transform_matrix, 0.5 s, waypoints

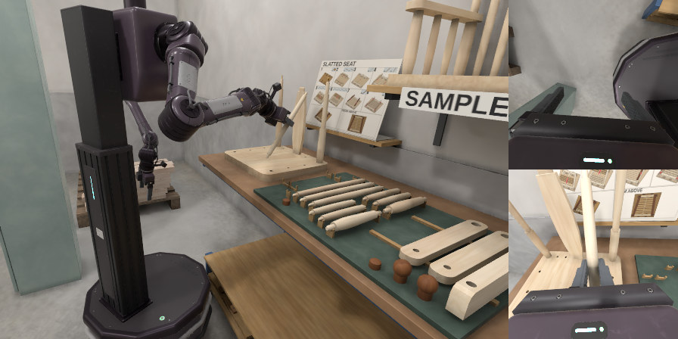R 442 -387 975, 87 -17 -46, -21 -98 -3, 19. L 187 269 574, -1 23 -97, -29 -93 -22, 110. Base. Camera -567 -951 1162, 77 55 -32, 59 -80 3
right matrix: 0.443 -0.209 0.872 0.442 -0.118 -0.978 -0.174 -0.387 0.889 -0.026 -0.457 0.975; gripper: 0.019
left matrix: 0.957 -0.292 -0.007 0.187 -0.282 -0.932 0.228 0.269 -0.073 -0.216 -0.974 0.574; gripper: 0.110
base: 0.000 0.000 0.000

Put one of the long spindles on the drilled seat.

right matrix: -0.122 -0.196 0.973 0.587 0.015 -0.981 -0.195 -0.257 0.992 -0.010 0.123 0.997; gripper: 0.000
left matrix: 0.957 -0.292 -0.007 0.188 -0.282 -0.932 0.227 0.269 -0.073 -0.215 -0.974 0.574
